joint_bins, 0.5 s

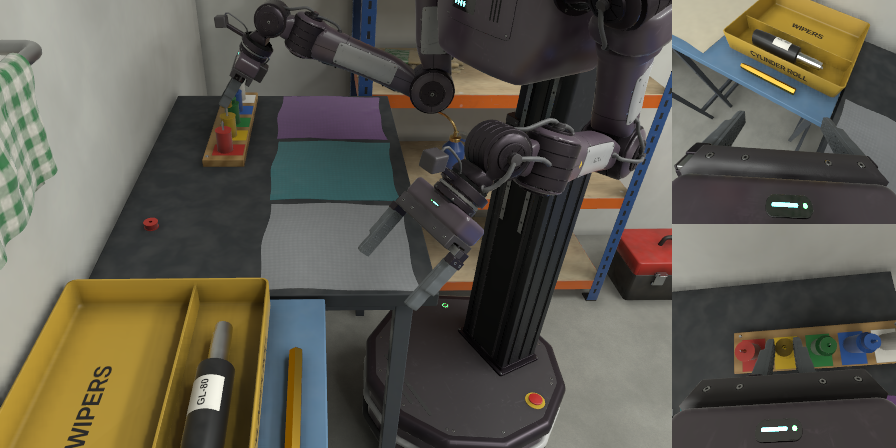R joints -5 -8 32 123 2 -81 -10, 444 -430 909, 49 -23 -84, -43 -90 0, 25. L joints -24 -8 18 136 -34 -63 17, 441 261 934, 71 0 -71, 0 -100 0, 110. Torso joints 757. Base. Camera 773 734 1422, -38 -72 -58, -89 46 1

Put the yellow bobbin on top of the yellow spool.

126 126 129 125 127 134 127 53 128 128 128 128 128 128 128 255 128 128 128 128
